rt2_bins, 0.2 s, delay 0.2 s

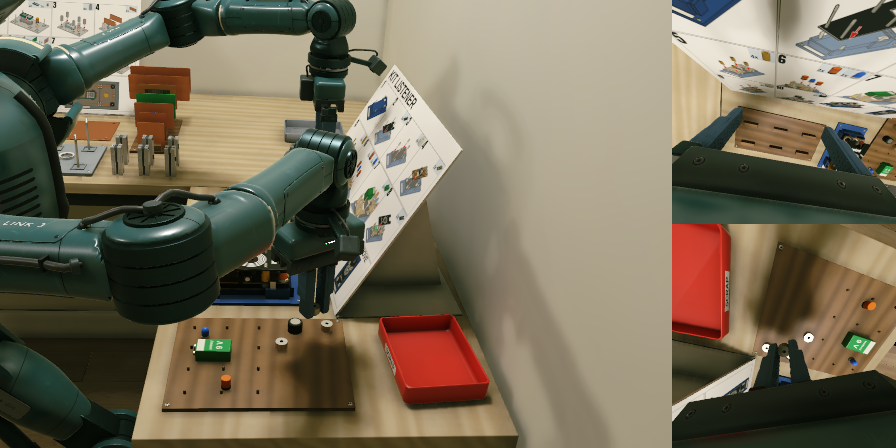R 489 -84 65, 0 1 -100, -87 -50 0, 14. L 524 273 155, 0 0 -100, 0 -100 0, 110. Base. Camera 409 -849 584, 12 88 -46, 99 -9 7

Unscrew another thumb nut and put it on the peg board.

0 128 128 116 128 128 104 233 128 128 128 128 128 128 0 128 128 128
